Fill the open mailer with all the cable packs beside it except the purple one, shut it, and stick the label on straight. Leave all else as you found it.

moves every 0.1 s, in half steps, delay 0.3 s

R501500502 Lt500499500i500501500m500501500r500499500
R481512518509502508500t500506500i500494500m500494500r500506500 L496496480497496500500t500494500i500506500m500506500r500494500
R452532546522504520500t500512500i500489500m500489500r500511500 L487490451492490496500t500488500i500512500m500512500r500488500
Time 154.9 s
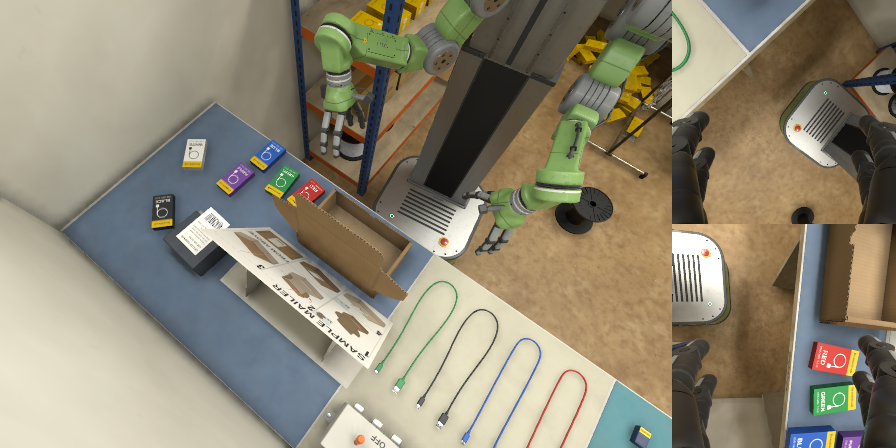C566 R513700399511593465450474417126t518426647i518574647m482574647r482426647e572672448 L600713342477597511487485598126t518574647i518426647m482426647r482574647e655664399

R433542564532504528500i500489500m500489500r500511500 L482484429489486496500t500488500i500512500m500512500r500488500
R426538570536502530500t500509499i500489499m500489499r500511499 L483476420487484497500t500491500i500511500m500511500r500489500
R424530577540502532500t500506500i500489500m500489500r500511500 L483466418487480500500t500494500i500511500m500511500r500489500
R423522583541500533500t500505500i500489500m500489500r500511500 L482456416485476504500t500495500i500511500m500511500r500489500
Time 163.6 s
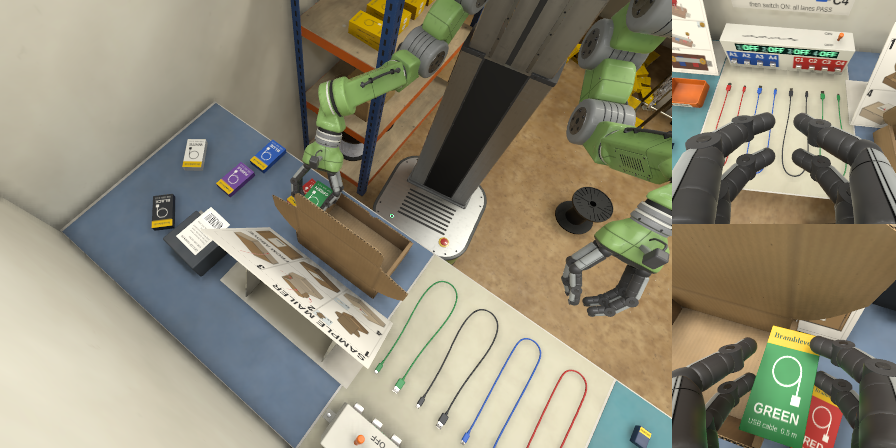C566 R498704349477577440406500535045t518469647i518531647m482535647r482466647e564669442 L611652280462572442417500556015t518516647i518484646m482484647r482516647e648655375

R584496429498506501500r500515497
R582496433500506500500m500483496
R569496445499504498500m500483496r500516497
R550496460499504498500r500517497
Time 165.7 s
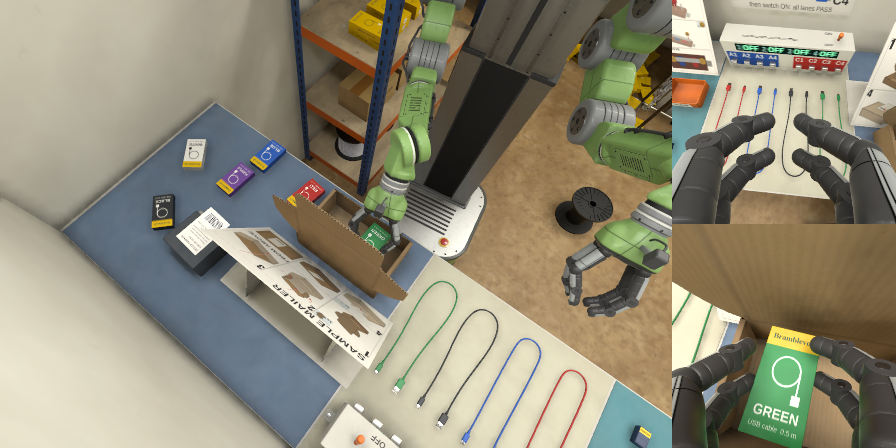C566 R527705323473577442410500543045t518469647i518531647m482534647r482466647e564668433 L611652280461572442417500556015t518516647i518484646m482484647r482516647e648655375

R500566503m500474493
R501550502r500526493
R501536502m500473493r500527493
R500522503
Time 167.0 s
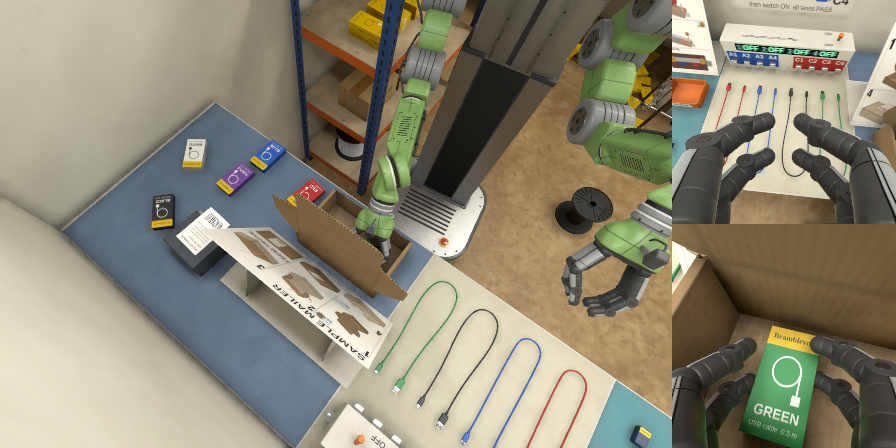C566 R525729323476577440407500538050t518466647i518533647m482534647r482467647e564673433 L611652280461572442417500556015t518516647i518484646m482484647r482516647e648655375

Rm500500499r500499500
Rm500502500r500497500
Rm500505501r500494500
Rm500507501r500492500
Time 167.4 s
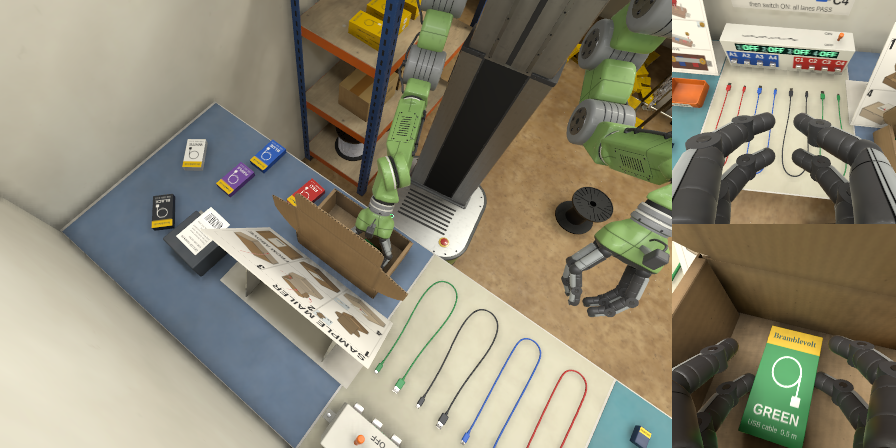C566 R525730323476577441407500538082t518451647i518549647m482535646r482465646e564673433 L611652280461572442417500556015t518516647i518484646m482484647r482516647e648655375

Rm500510501r500490500
Rm500510500r500491500
Rr500493500
hold
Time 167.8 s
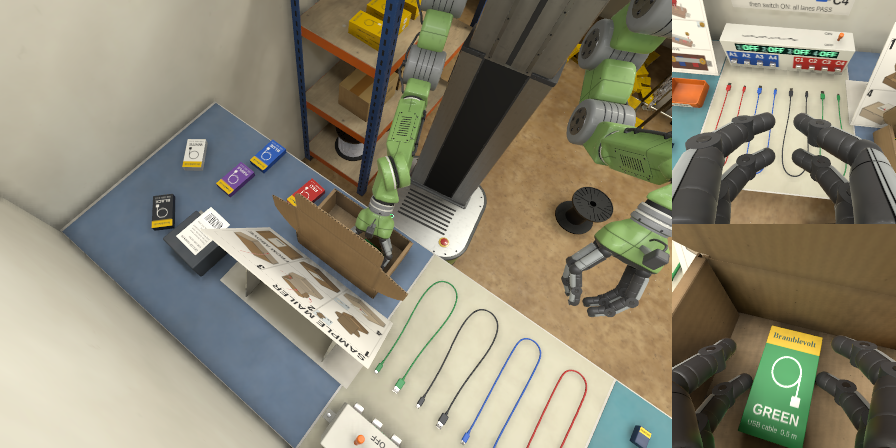C566 R525730323476577441407500538083t518450647i518550647m482541647r482459647e564673433 L611652280461572442417500556015t518516647i518484646m482484647r482516647e648655375

Rm500502500
R501484502
R501458502
R504432507
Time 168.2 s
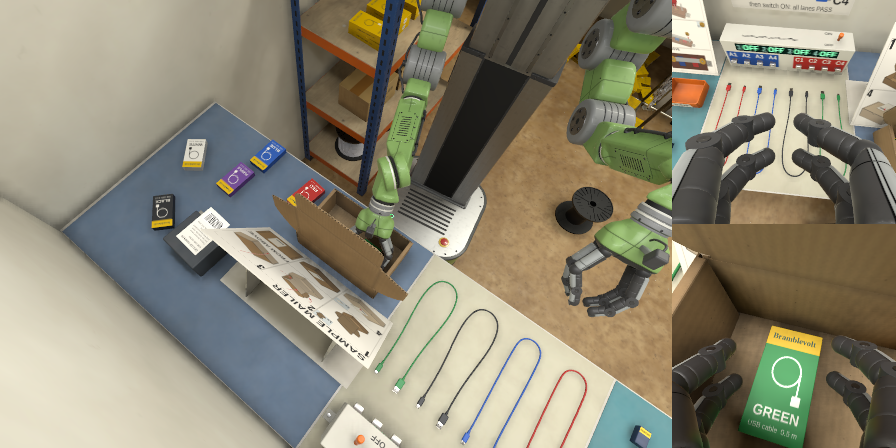C566 R525730323476577441407500538083t518450647i518550647m482549647r482451647e564673433 L611652280461572442417500556015t518516647i518484646m482484647r482516647e648655375

R509414516e503492513
R492420531502500499500
R455438543502500496500
R425456550503502495500
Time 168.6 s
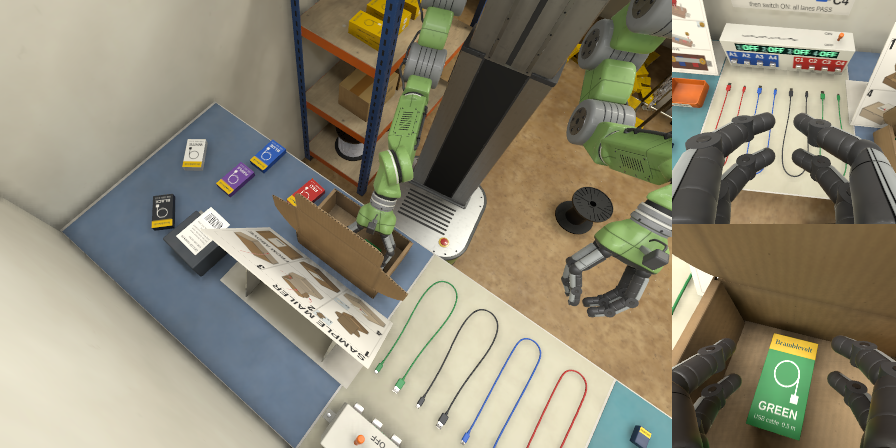C566 R526721323476576440407500538083t518450647i518550647m482549647r482450647e564672434 L611653280461572442417500556015t518516647i518484646m482484647r482516647e648655375

R411468556505502493500
R410474560503504495500
R412474563505504496500
R418476567505504496500
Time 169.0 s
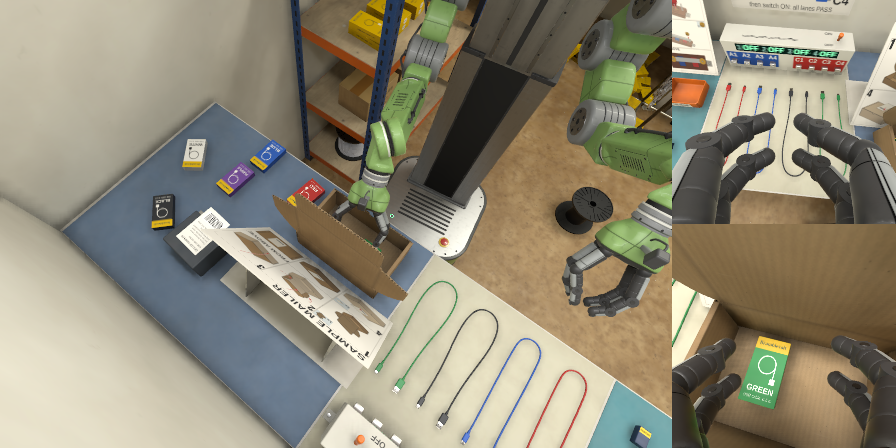C566 R518708331477578441407501538083t518450647i518550647m482549647r482450647e564670438 L611652280461572442417500556015t518516647i518484646m482484647r482516647e648656375

R421478571503506497500
R425482579503508497500
R429486583502508499500
R434492587503508500500
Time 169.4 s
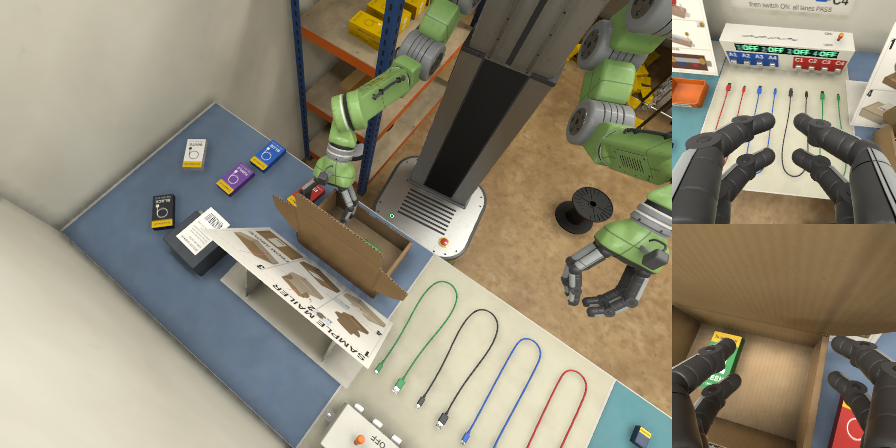C566 R496702347479580444409504540083t518450647i518550647m482549647r482450647e560667438 L611652280461572442417500556015t518516647i518484646m482484647r482516647e648656375

R440498590501510502500
R448504593501510502500
R455510598500512503500
R461514600498512504500
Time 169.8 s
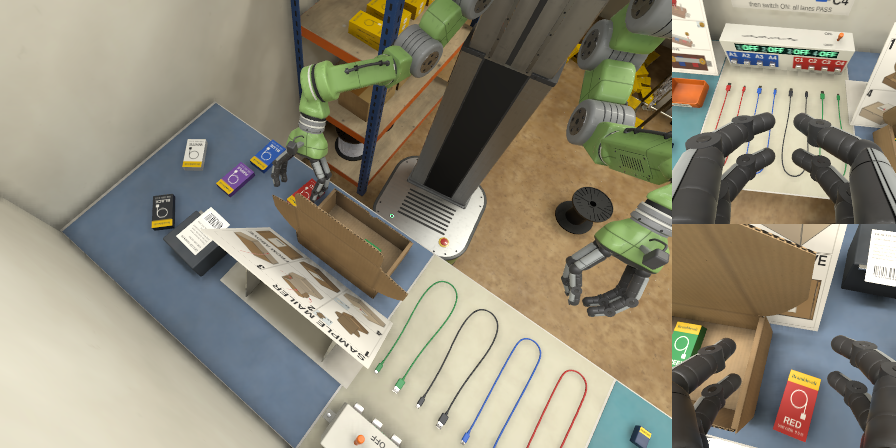C566 R483699363477581446411505545083t518450647i518550647m482549647r482450647e559666440 L611652280461572442417500556015t518516647i518484646m482484647r482516647e648656375

R466516602500514506500
R471520603500516506500
R473518604498516507500e519516510 Le500498500
R473524596498514507500
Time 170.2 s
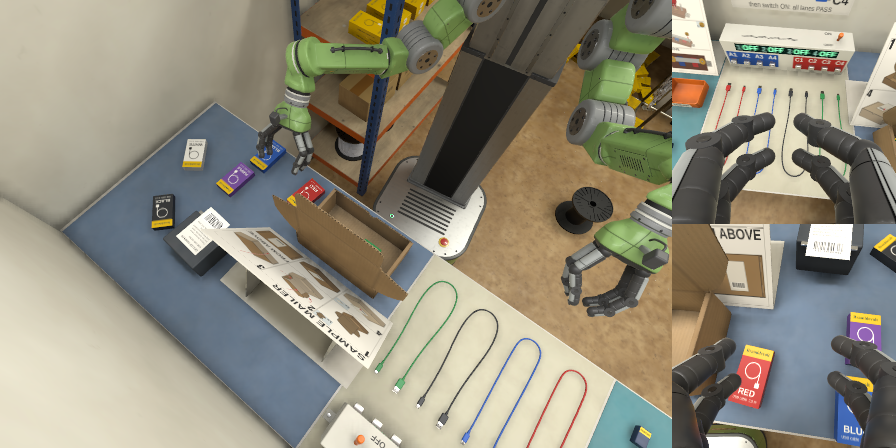C566 R472701384472580447414504552083t518450647i518550647m482549647r482450647e561667444 L611652280461572442417500556015t518516647i518484646m482484647r482516647e648656375

R472532578500512506500
R475540547500510506500
R482550513
R491544495
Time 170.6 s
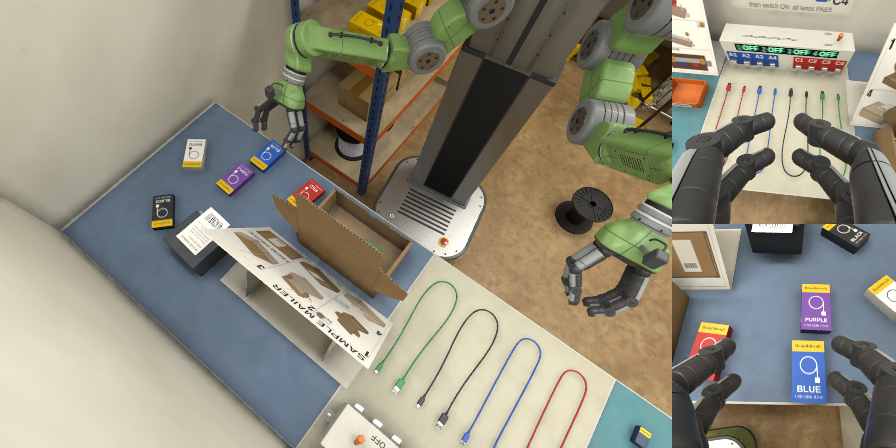C566 R465707408462577449421501561083t518450647i518550647m482549647r482450647e564670446 L611652280461572442417500556015t518516647i518484646m482484647r482516647e648655375

R498520494
hold
R501498502
hold
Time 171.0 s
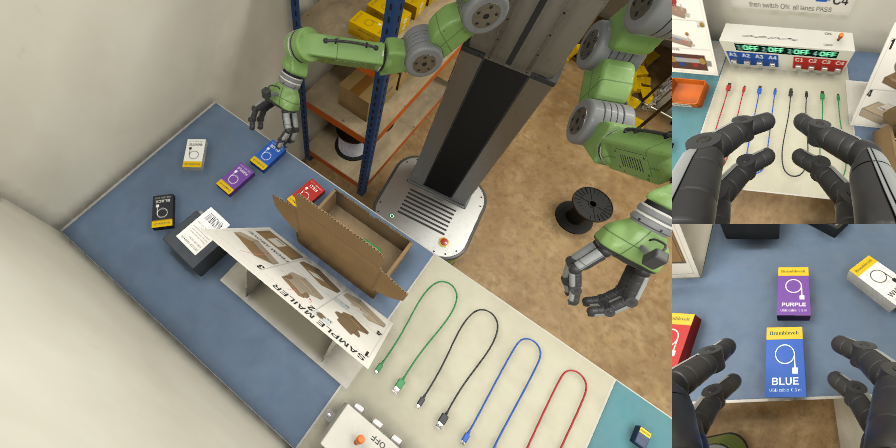C566 R461716411459577450423500563083t518450647i518550647m482549647r482450647e563672446 L611652280461572442417500556015t518516647i518484646m482484647r482516647e648655375

R497512497t500506500i500495500m500496500r500505500
R490534488
R486548483500502500500m500496500r500505500
R486548483i500496500m500496500r500504500
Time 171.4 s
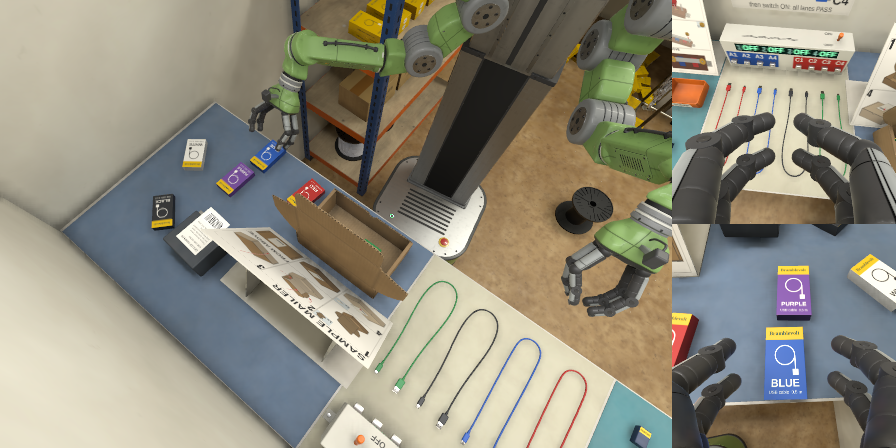C566 R461716410459576450423500564083t518450647i518550647m482549647r482450647e563672446 L611652280461572442417500556015t518516647i518484646m482484647r482516647e648655375

R488542486
R491534489
R496522493t500501500i500495500m500495500r500505500
R500510497t500506499i500489499m500489499r500511499
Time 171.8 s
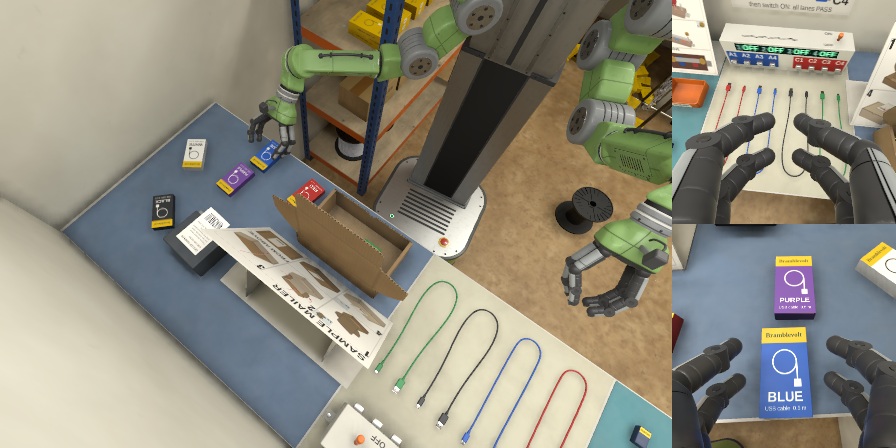C566 R458725407459577451423500564073t518456647i518545647m482545647r482455647e560674446 L611653280461572442417500556015t518516647i518484646m482484647r482516647e648655375

Rt500502500i500497500m500497500r500503500
R501498502t500499500i500503500m500503500r500496500
Rt500497500
Rr500495500
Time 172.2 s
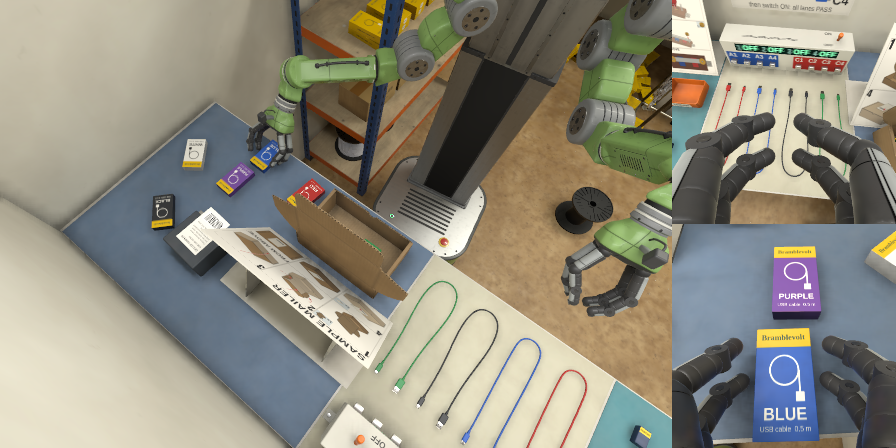C566 R457731405459577451423500564062t518459647i518537646m482538646r482463646e559675445 L611652280461572442417500556015t518516647i518484646m482484647r482516647e648655375

Rt500503500i500496500m500496500r500504500
Rt500509500i500490500m500490500r500511500
Rt500503500i500496500m500496500r500504500
Rt500513498i500483497m500483497r500517497
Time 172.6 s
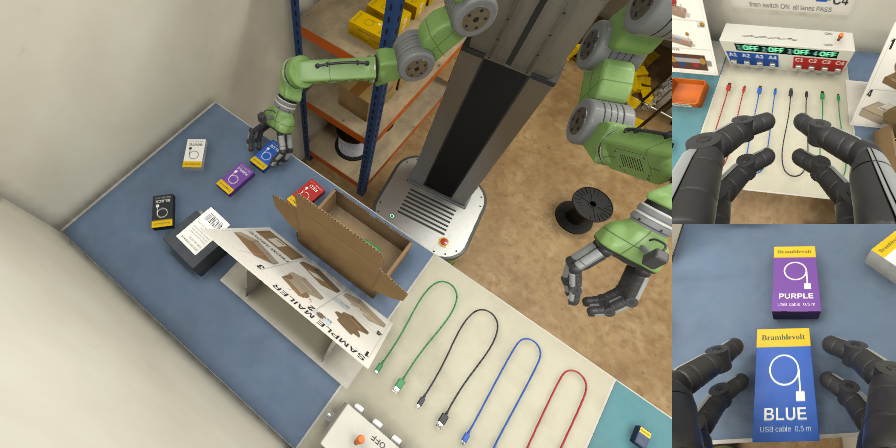C566 R456730405459577451423500564069t518457646i518542647m482542647r482457646e559675445 L611652280461572442417500556015t518516647i518484646m482484647r482516647e648655375

Rt500503500i500497500m500497500r500503500
Rt500505500i500497500m500500501r500500501
Rt500504500i500494500m500489499r500510499
Rt500514496i500479494m500475493r500525493
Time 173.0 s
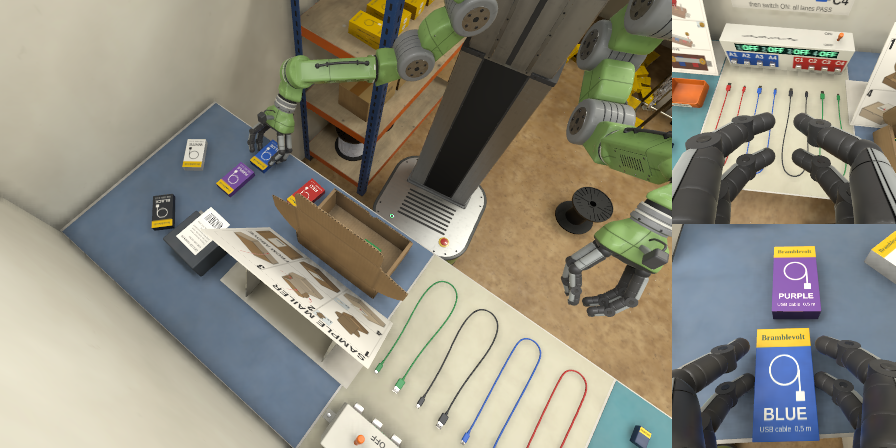C566 R456730405459577451423500564054t518464646i518534646m482535647r482465646e559675445 L611652280461572442417500556015t518516647i518484646m482484647r482516647e648655375

R503496503t500519494i500472490m500468489r500532489
R513480515t500496501i500507501m500498499r500503500
R524460529m500498500
R530438532t500487504
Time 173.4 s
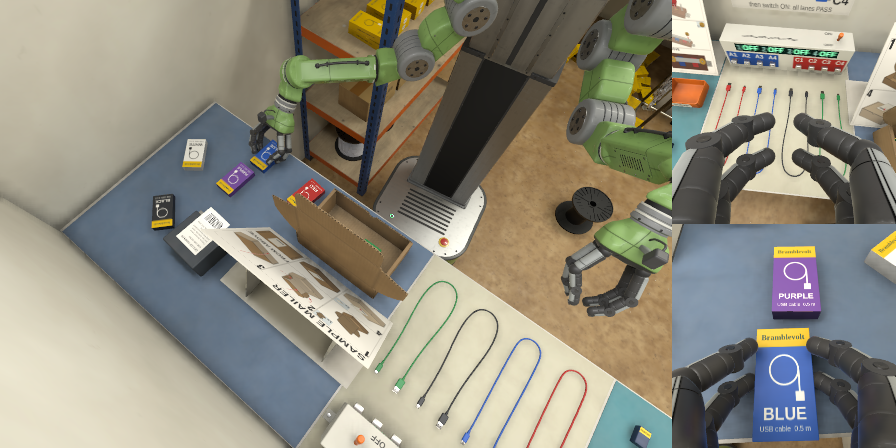C566 R457730405459577451423500564026t518476644i518519644m482532647r482467646e559675445 L611652280461572442417500556015t518516647i518484646m482484647r482516647e648655375

R531424521502500499500i500510502r500504500
R529430476507500496500m500495500r500505500
R526442428510500494500
R522452405509500489500m500494499r500506499
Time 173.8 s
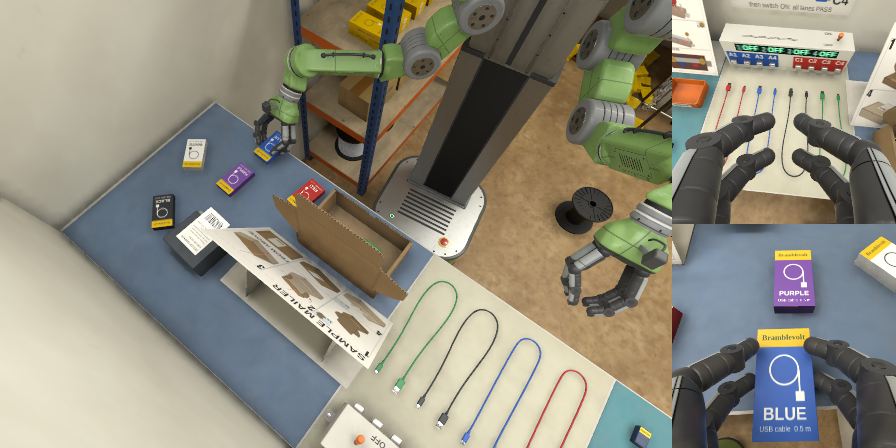C566 R461723410458576451424500565041t518470646i518527646m482534647r482466647e564673446 L611652280462572442417500556015t518516647i518484646m482484647r482516647e648655375

R520456400507498489500
R523458400505498491500m500493499r500507499
R530460402504498492500m500493499
R538464403500500494500m500492499r500508498
